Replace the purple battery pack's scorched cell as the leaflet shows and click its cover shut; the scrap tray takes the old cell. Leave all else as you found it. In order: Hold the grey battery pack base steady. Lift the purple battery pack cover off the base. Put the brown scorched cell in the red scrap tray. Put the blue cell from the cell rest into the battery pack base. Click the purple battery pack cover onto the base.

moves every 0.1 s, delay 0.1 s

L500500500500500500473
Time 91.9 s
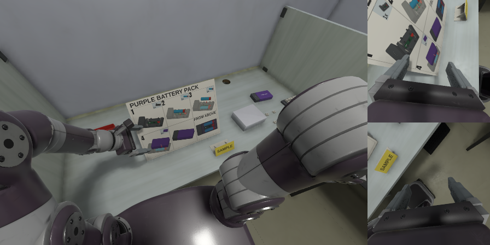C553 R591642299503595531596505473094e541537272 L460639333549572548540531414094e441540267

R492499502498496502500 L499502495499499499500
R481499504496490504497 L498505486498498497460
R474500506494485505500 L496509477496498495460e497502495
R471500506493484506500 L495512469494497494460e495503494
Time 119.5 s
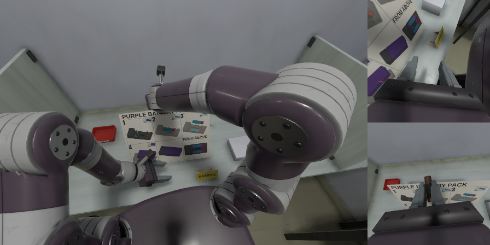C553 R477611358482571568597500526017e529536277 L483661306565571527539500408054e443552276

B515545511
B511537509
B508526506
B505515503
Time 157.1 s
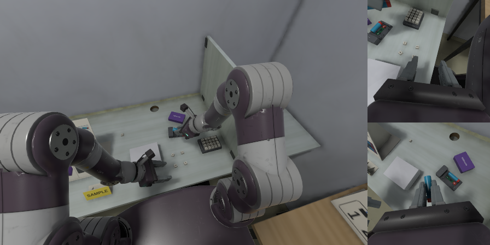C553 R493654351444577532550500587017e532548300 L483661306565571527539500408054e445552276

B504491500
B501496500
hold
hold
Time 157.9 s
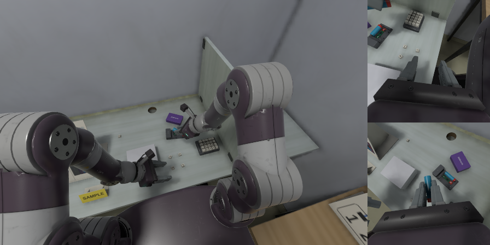C553 R493654351444577532550500587017e532548300 L483661306565571527539500408054e445552277

R497508510501492499500
R494518520501484499500
R494525524501481499500
R496527523501482499500
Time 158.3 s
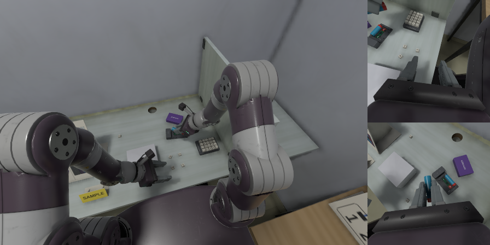C553 R491661358440577521532499595017e532554313 L483661306565571528539500408054e446552277

R498529520501482498500
R500532518501481497500
R503535516500481496500
R504537515499483496500
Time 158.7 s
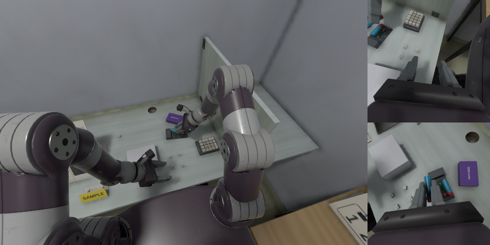C553 R491675366439580504505499600017e531568330 L483661306565571528539500408054e446552276

R505533512500486496500
R505525508500489497500
R503512503500494498500
R501503500
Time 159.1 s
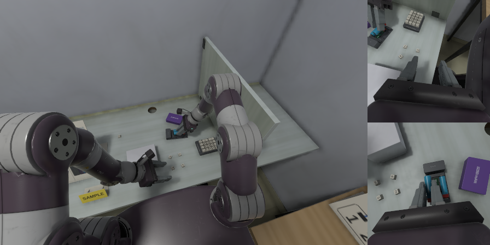C553 R492686369443582493488500599017e531579338 L483661306565571527539500408054e446552276

hold
hold
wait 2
R499507500
R499515501
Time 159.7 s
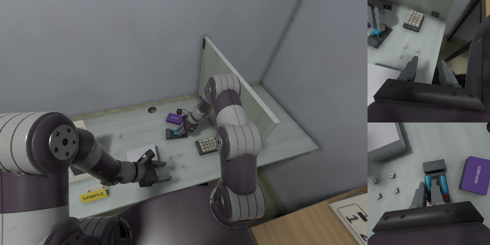C553 R492686370443582493488500599017e530580338 L483661306565571527539500408054e446552276

R499515501
R500511500
R500509499
R500509499
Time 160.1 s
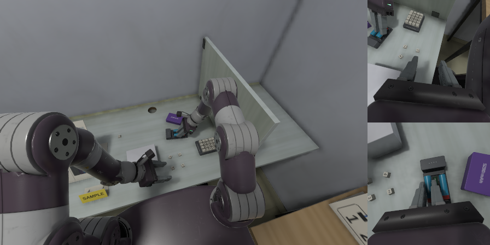C553 R492692370443582493488500599017e530585340 L483661306565571527539500408054e446552276

R500508499
R500508499
hold
hold
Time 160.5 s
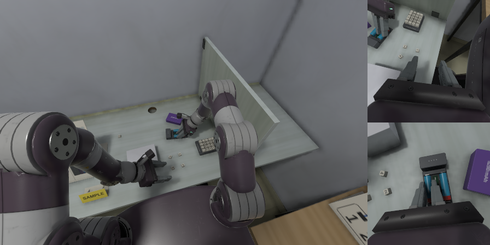C553 R492695371443582493488500599017e530587342 L483661306565571527539500408054e445552277

hold
R500502499
R500499499
R500496499
R500493499
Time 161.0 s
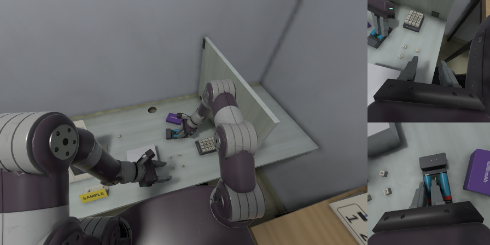C553 R492694370443582493488500599017e530586341 L483661306565571527539500408054e446552276

hold
hold
hold
hold
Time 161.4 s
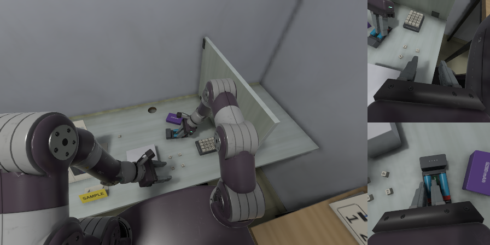C553 R492693370443582493488500599017e530585340 L483661306565571527539500408054e446552276

R500501500
R500502499500501500511
R500502499
hold
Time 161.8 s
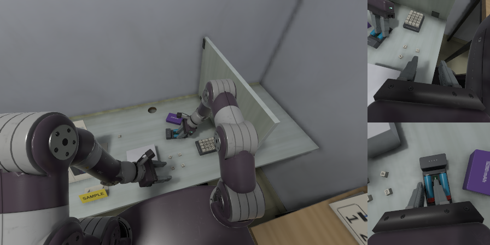C553 R492694370443582493489500599028e530586341 L483661306565571527539500408054e446552276

hold
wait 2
R500486499
R500474502500500500524
R498472515500505500500
